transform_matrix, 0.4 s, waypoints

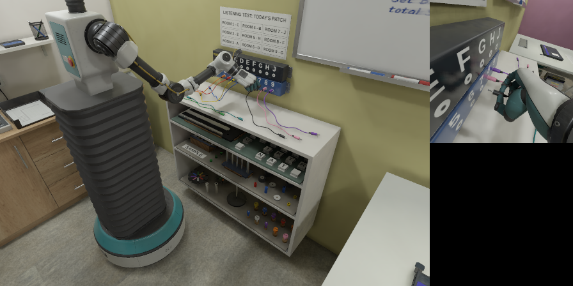R 602 -413 961, 43 -9 -90, 1 -99 11, 1, tips 19 34 107, 19 55 109, 7 45 62, -11 43 55, -23 42 50. Base. Camera -459 -1155 1549, 58 57 -58, 68 -73 -3
matrix: 0.902 0.012 0.432 0.602 0.057 -0.994 -0.092 -0.413 0.428 0.108 -0.897 0.961; gripper: 0.001; thumb: 0.019 0.034 0.107; index: 0.019 0.055 0.109; middle: 0.007 0.045 0.062; ring: -0.011 0.043 0.055; little: -0.023 0.042 0.050
base: 0.000 0.000 0.000

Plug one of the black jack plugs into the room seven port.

matrix: 0.911 -0.003 0.413 0.606 0.040 -0.995 -0.094 -0.413 0.411 0.102 -0.906 0.959; gripper: 0.000; thumb: 0.019 0.044 0.102; index: 0.021 0.045 0.102; ring: -0.011 0.044 0.055; little: -0.022 0.042 0.050
